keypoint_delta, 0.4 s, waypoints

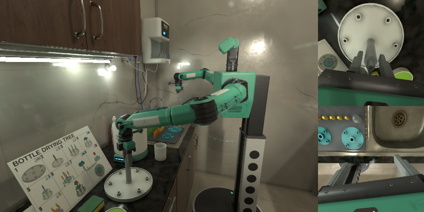R 184 318 1638, 0 100 0, 16 0 99, 110. L -168 474 777, 0 100 0, 58 0 -81, 40. Base. Camera 609, 0 23 97, 100 2 0

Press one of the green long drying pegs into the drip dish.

R500500500500500500500500500 L518439519514500513487500487 B500500500
